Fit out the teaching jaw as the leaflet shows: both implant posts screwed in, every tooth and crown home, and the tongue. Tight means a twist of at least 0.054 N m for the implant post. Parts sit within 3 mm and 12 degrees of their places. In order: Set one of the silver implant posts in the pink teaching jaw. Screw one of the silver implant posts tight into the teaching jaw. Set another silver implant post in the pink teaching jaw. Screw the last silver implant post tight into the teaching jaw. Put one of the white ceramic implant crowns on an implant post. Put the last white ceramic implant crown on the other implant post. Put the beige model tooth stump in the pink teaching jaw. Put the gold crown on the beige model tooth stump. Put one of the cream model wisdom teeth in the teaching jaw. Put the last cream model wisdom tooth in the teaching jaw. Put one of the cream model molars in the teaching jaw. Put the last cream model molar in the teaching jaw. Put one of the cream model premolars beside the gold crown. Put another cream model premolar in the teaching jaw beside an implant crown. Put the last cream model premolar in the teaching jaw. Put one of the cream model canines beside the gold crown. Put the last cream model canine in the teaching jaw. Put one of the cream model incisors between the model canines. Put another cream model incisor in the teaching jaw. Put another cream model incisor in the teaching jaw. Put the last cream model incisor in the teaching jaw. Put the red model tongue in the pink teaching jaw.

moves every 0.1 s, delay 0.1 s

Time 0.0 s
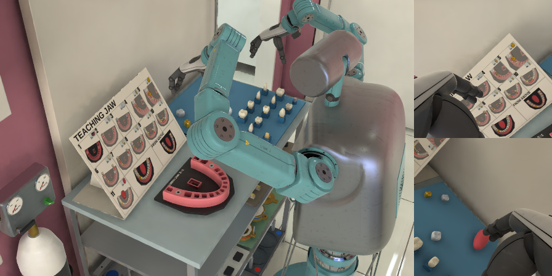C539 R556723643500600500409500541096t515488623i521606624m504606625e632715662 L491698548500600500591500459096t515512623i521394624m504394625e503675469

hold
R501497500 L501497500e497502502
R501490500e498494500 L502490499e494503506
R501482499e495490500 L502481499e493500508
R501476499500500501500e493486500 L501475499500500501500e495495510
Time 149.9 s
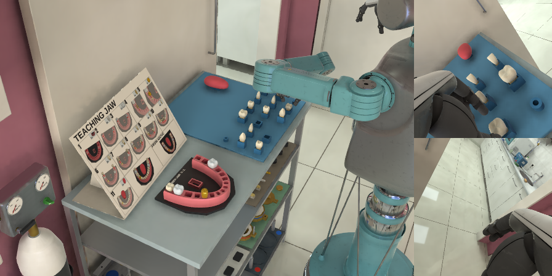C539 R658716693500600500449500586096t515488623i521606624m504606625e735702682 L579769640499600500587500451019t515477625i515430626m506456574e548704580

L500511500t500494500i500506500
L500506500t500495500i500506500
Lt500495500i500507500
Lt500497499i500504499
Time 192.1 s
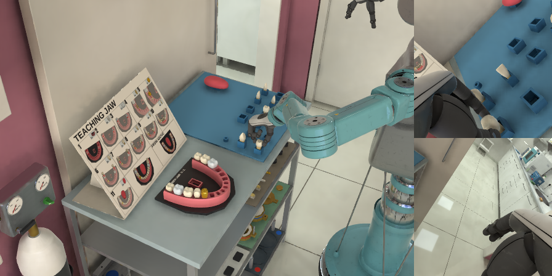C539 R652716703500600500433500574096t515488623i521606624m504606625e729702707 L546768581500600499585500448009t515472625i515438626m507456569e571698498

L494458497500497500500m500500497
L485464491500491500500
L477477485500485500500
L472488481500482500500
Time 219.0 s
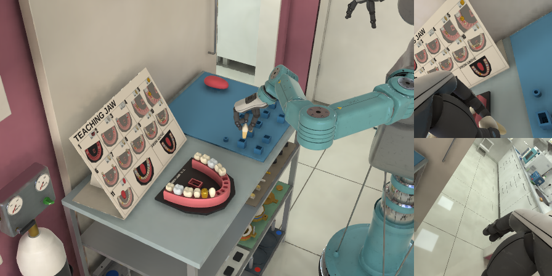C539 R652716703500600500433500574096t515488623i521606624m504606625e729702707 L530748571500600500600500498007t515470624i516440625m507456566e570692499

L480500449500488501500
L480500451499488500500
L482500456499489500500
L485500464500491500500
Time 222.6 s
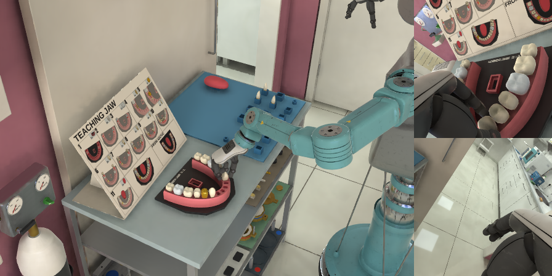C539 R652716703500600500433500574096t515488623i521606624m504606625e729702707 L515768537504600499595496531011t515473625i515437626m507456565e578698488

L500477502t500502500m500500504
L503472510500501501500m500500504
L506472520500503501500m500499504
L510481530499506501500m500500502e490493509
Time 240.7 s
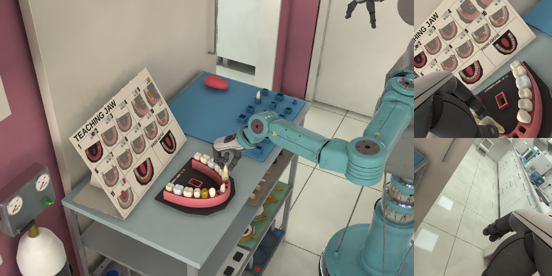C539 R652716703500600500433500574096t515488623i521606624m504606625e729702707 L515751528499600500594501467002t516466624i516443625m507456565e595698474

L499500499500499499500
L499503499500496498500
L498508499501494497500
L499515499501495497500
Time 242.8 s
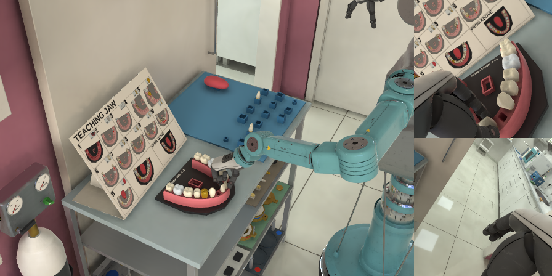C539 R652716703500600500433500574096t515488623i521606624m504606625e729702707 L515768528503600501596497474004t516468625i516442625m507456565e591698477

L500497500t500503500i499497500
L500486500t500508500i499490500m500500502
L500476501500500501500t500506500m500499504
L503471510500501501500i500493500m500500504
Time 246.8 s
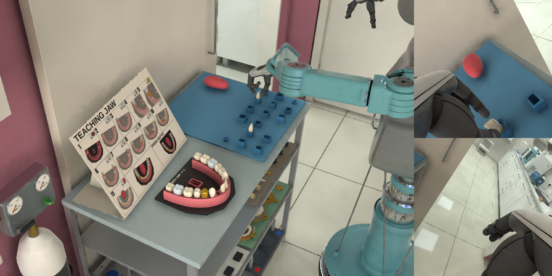C539 R652716703500600500433500574096t515488623i521606624m504606625e729702707 L551769656500600500588499452010t515471625i515435626m506456574e568702572

L500505500t499496500i500505500
Lt499495500i500506500
Lt500495500i501506500
Lt500499499i500502499
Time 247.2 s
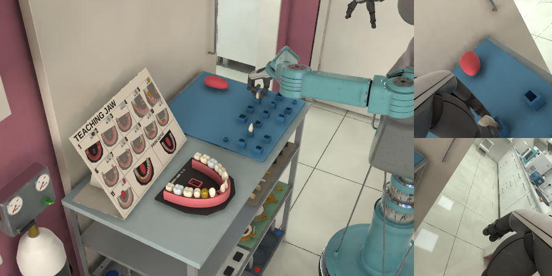C539 R652716703500600500433500574096t515488623i521606624m504606625e729702707 L551771656500600500587500452003t515467625i516441626m506456574e568704573

Lt501495498i501505498m500500499
L500501500t501494498i501506498m500500497
Lt501493498
L500498500m500500497
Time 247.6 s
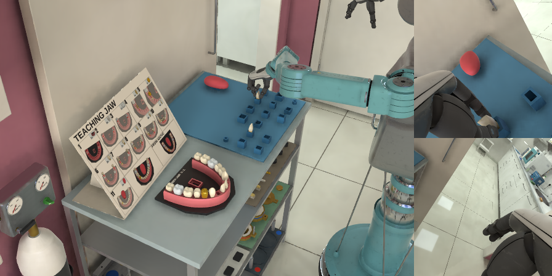C539 R652716703500600500433500574096t515488623i521606624m504606625e729702707 L551771656500600500588500452002t515466624i516442626m506456572e568704573

L500488500m500500497
L500476500i501506498m500500497
L499463496500501500500e495477493
L497456489m500500497e492473484
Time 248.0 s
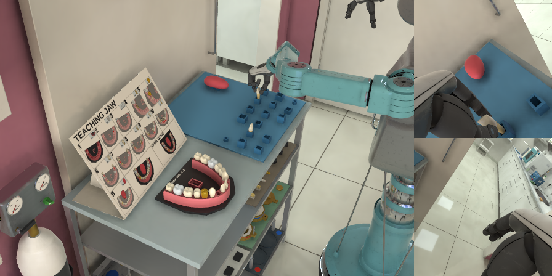C539 R652716703500600500433500574096t515488623i521606624m504606625e729702707 L551765656500600500587500451002t515466624i516442626m506456568e567701572

L492462474500503500500e488476469
L489475459500505500500e486483456
L486486450500506500500
L485493447500506500500
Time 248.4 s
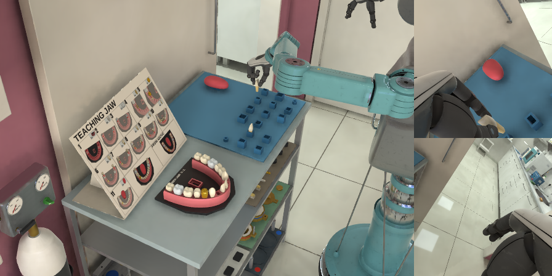C539 R652716703500600500433500574096t515488623i521606624m504606625e729702707 L547751643500600501585501447002t515466624i516442626m506456566e562691560

L485498447499506499500
L485500447499506499500
L485500447500506500500e504499444
L485500447500506500500e508499446
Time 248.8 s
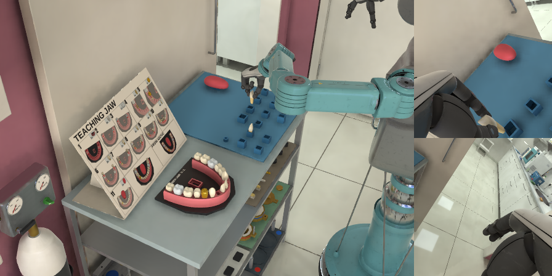C539 R652716703500600500433500574096t515488623i521606624m504606625e729702707 L540750621500600500580500440002t515466624i516442626m506456566e559691536

L485500447499506499500e512500448
L485500447499506499500e516502449
L485500447500506500500e519503452
L485501447500506500500
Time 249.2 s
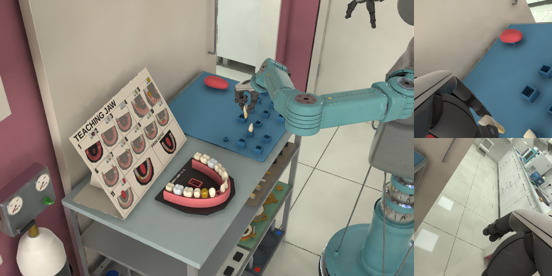C539 R652716703500600500433500574096t515488623i521606624m504606625e729702707 L533750598500600500574500433002t515466624i516442626m506456566e564691513

L485500447500506500500m500500499
L485500447500506500500
L485500447499506500500
L485500447499506499500
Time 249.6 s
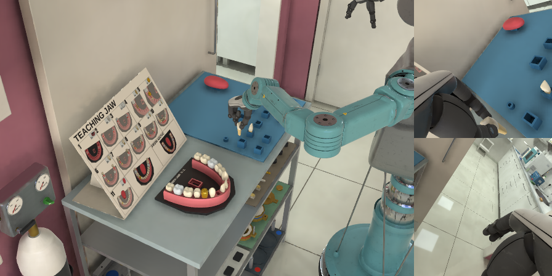C539 R652716703500600500433500574096t515488623i521606624m504606625e729702707 L527750576500600501568501427000t515465624i516443625m506456565e573694494

L485500447500506499500
L485500447500506500500
L485500447500506500500
L485500447499506500500
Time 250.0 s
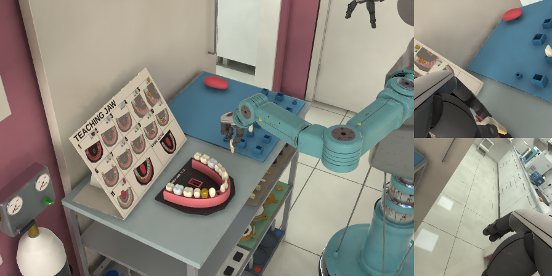C539 R652716703500600500433500574096t515488623i521606624m504606625e729702707 L520750554500600501561500421000t515465624i516443625m506456565e582696484

L485501447499506500500
L486500449500506501500
L487500455500506500500
L489501462499505500500
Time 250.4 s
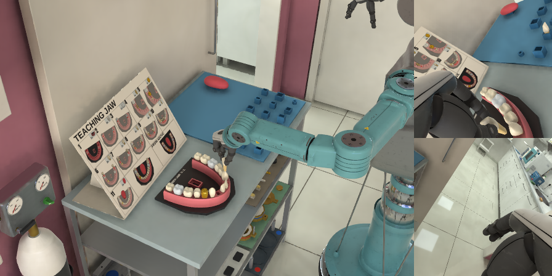C539 R652716703500600500433500574096t515488623i521606624m504606625e729702707 L513750532500600501555501416000t515465624i516443625m506456565e587696479

L492503472499504500500
L494504479
L497503488
hold
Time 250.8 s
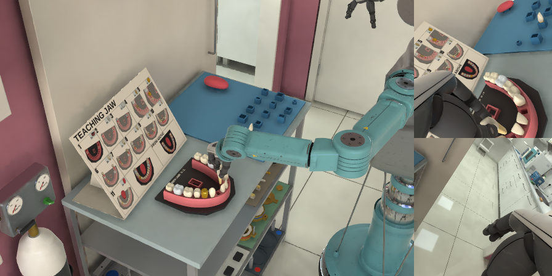C539 R652716703500600500433500574096t515488623i521606624m504606625e729702707 L510751521500600500551500414000t515465624i516443625m506456565e587696479

L500501500
hold
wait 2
L498501500502495503500
L497504500504490505500
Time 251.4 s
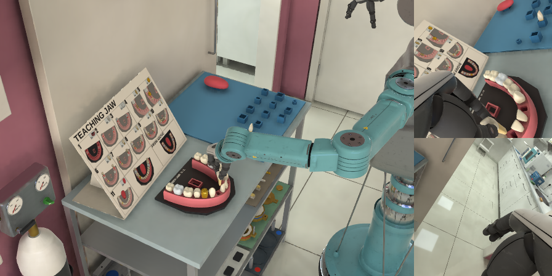C539 R652716703500600500433500574096t515488623i521606624m504606625e729702707 L510751521500600500551500414000t515465624i516443625m506456565e587696479

L498512500503492503500t502496499
L499519500
L499522500
L500521500
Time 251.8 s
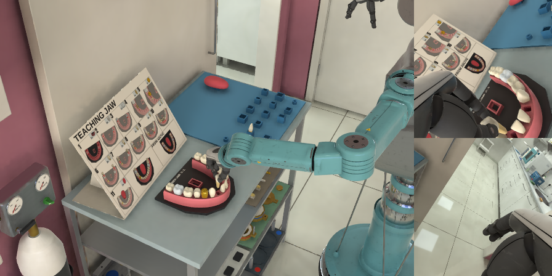C539 R652716703500600500433500574096t515488623i521606624m504606625e729702707 L509756521496600504559505419000t516465624i516443625m506456565e589697478

L500518500500500501500
L500517500
L500515500
L500512500
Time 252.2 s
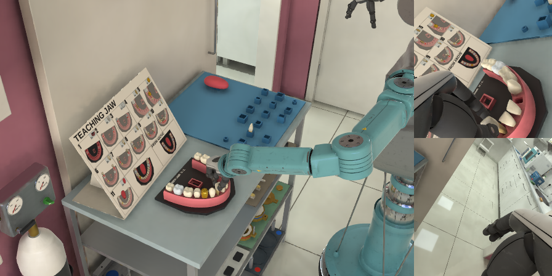C539 R652716703500600500433500574096t515488623i521606624m504606625e729702707 L508764521496600504558505419000t516465624i516443625m506456565e588697479

L500508500
L500506500
hold
hold
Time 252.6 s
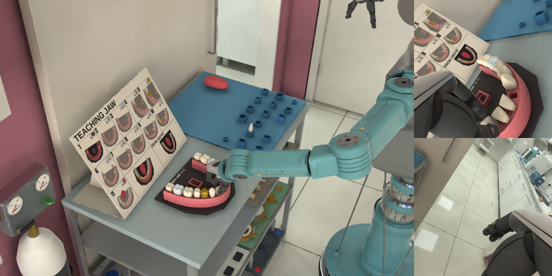C539 R652716703500600500433500574096t515488623i521606624m504606625e729702707 L509767521495600504559506419001t517465624i516444625m506456565e587698479

L499503501t499496499i500503499
Lt500499500i500501500
L499503500t500501500i500499500
Li500498500
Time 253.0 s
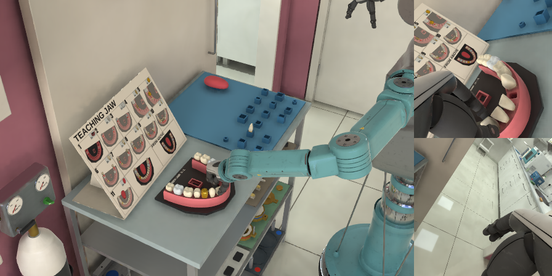C539 R652716703500600500433500574096t515488623i521606624m504606625e729702707 L509767521495600504559506419002t516467624i516444625m506456565e587698480

L499502500t500501500i500498500
L500497501t500501500i500497500
L500487501500500499500t500505500i499493500m500500501
L500478502499500499500t499509499i499490500m500500502
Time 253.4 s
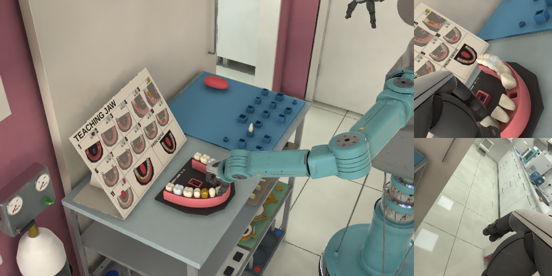C539 R652716703500600500433500574096t515488623i521606624m504606625e729702707 L508767521496600503558505419005t516469624i516441625m506456565e587698480

L503473508499499499500t499507500m500503504
L506473516498497499500t499503500i499495500m500502505
L510481526498496498500m500501504
L512490534499495498500
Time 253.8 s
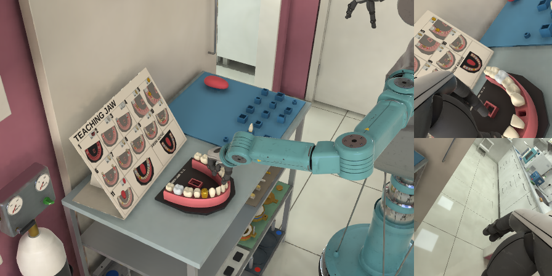C539 R652716703500600500433500574096t515488623i521606624m504606625e729702707 L510756526497600501561503421016t515476624i515432625m507458570e589697478

L514497541499494499500i500499500m500500502
L516500546499493499500m500500502
L518500549500493499500
L518500549500493499500m500499502
